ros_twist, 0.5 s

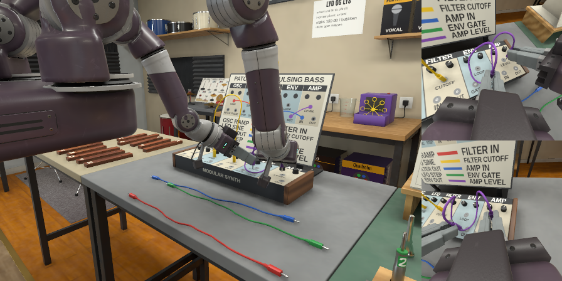R 570 -214 104, 80 29 -52, 34 -94 -1, 9. L 531 -128 104, 70 -43 -57, -53 -85 -1, 9. Base. Camera -130 -599 363, 71 67 -25, 68 -73 -2

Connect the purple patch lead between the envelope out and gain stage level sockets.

right_twist: {linear: {x: 0.010, y: 0.005, z: -0.007}, angular: {x: 0.00, y: -0.01, z: -0.01}}
right_gripper: {position: 0.000}
left_twist: {linear: {x: 0.008, y: -0.009, z: -0.007}, angular: {x: 0.00, y: 0.00, z: 0.00}}
left_gripper: {position: 0.000}
cmd_vel: {linear: {x: 0.000, y: 0.000}, angular: {z: 0.000}}
